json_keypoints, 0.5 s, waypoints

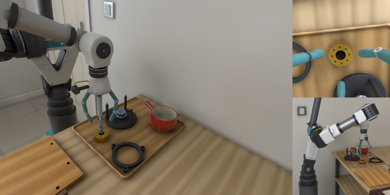R 484 9 84, 0 0 -100, -87 49 0, 71, tips 0 -42 199, 37 21 199, -36 21 199. Camera 955 -234 518, -61 61 -51, 67 74 9
{"arm": {"points": [484.4, 9.1, 203.9, 524.0, -13.6, 83.9, 444.4, 31.3, 83.9], "thumb": [0.0, -42.3, 199.3], "index": [36.7, 20.8, 199.1], "middle": [-36.2, 21.0, 199.3]}}

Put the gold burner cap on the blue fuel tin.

{"arm": {"points": [484.8, 7.8, 157.6, 525.0, -15.0, 37.8, 445.3, 29.8, 37.5], "thumb": [0.0, -41.9, 199.3], "index": [36.6, 21.7, 199.5], "middle": [-36.4, 21.0, 199.2]}}
